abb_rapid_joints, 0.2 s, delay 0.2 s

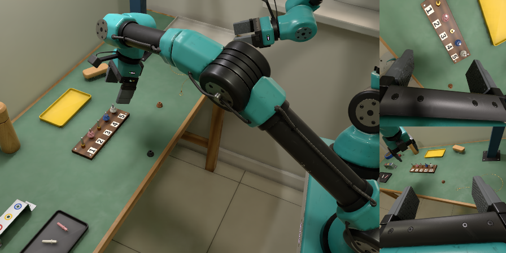R joints 24 0 139 127 38 20, 459 -291 260, 93 24 -28, 22 -97 -11, 94. L joints -21 56 58 140 -69 76, 744 -21 178, 25 24 -94, 67 -75 -1, 92. Camera 328 805 931, 17 -70 -70, -96 -28 6
T_ROB_R: MoveAbsJ [23.8,-0.3,139.2,127.0,38.4,20.1], vmax, fine, tool0;
T_ROB_R: g_MoveTo 94.0;
T_ROB_L: MoveAbsJ [-21.4,55.5,57.9,140.0,-69.4,75.9], vmax, fine, tool0;
T_ROB_L: g_MoveTo 92.4;

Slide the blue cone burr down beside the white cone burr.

T_ROB_R: MoveAbsJ [23.8,-0.3,139.2,127.1,38.4,20.0], vmax, fine, tool0;
T_ROB_L: MoveAbsJ [-21.5,54.9,58.6,140.1,-69.6,76.0], vmax, fine, tool0;
T_ROB_L: g_MoveTo 94.0;
